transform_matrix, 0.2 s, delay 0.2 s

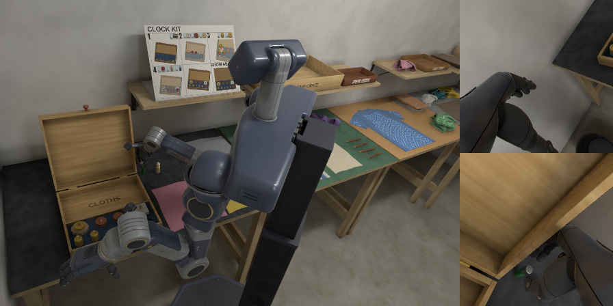R 547 -210 65, 0 0 -100, 78 -63 0, 32, tips 15 24 124, 23 70 125, 7 70 125, -10 40 66, -21 39 60. L 309 382 194, 0 0 -100, -91 -42 0, 96, tips 15 12 123, 21 -106 124, 4 -106 125, -13 -107 122, -28 -104 102. Base. Camera -90 742 996, 21 -78 -59, -92 -36 15
right matrix: 0.629 0.777 -0.003 0.547 0.777 -0.629 0.001 -0.210 -0.001 -0.003 -1.000 0.065; gripper: 0.032; thumb: 0.015 0.024 0.124; index: 0.023 0.070 0.125; middle: 0.007 0.070 0.125; ring: -0.010 0.040 0.066; little: -0.021 0.039 0.060
left matrix: 0.422 -0.907 0.005 0.309 -0.907 -0.422 -0.005 0.382 0.006 -0.002 -1.000 0.194; gripper: 0.096; thumb: 0.015 0.012 0.123; index: 0.021 -0.106 0.124; middle: 0.004 -0.106 0.125; ring: -0.013 -0.107 0.122; little: -0.028 -0.104 0.102
base: 0.000 0.000 0.000

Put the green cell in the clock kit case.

right matrix: 0.629 0.777 -0.002 0.546 0.777 -0.629 0.001 -0.209 -0.001 -0.003 -1.000 0.046; gripper: 0.031; ring: -0.010 0.040 0.065
